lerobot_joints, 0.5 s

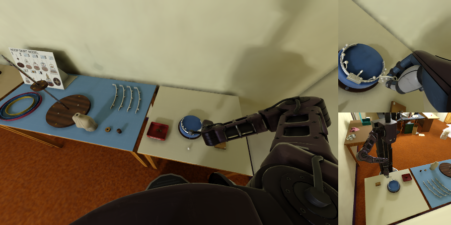R joints 70 59 -127 127 7 -81 129, 368 -253 153, 6 -4 -100, 86 -50 7, 2, tips 13 31 105, 20 45 106, 6 47 105, -8 36 47, -18 35 43. Torso joints 794. Base. Head -10 56. Camera 120 -16 754, 55 -9 -83, -17 -99 0
{"j1.pos": 70.4, "j2.pos": 59.0, "j3.pos": -126.7, "j4.pos": 127.1, "j5.pos": 6.7, "j6.pos": -81.1, "j7.pos": 129.1, "grip.pos": 3, "thumb_x.pos": 13.4, "thumb_y.pos": 31.0, "thumb_z.pos": 104.7, "index_x.pos": 20.2, "index_y.pos": 44.7, "index_z.pos": 105.8, "middle_x.pos": 5.7, "middle_y.pos": 47.3, "middle_z.pos": 104.9, "ring_x.pos": -8.4, "ring_y.pos": 36.4, "ring_z.pos": 47.1, "little_x.pos": -18.2, "little_y.pos": 35.1, "little_z.pos": 42.5, "t1.pos": 794.3, "forward.pos": 0.0, "left.pos": 0.0, "turn_left.pos": 0.0, "pan.pos": -9.9, "tilt.pos": 55.9}

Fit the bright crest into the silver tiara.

{"j1.pos": 86.8, "j2.pos": 43.8, "j3.pos": -146.6, "j4.pos": 125.4, "j5.pos": 15.8, "j6.pos": -80.6, "j7.pos": 145.7, "grip.pos": 0, "thumb_x.pos": 14.1, "thumb_y.pos": 41.0, "thumb_z.pos": 101.7, "index_x.pos": 18.8, "index_y.pos": 39.5, "index_z.pos": 103.8, "middle_x.pos": 4.8, "middle_y.pos": 40.9, "middle_z.pos": 102.2, "ring_x.pos": -8.5, "ring_y.pos": 36.6, "ring_z.pos": 47.0, "little_x.pos": -17.9, "little_y.pos": 35.1, "little_z.pos": 42.4, "t1.pos": 794.4, "forward.pos": 0.0, "left.pos": 0.0, "turn_left.pos": 0.0, "pan.pos": -9.9, "tilt.pos": 55.8}
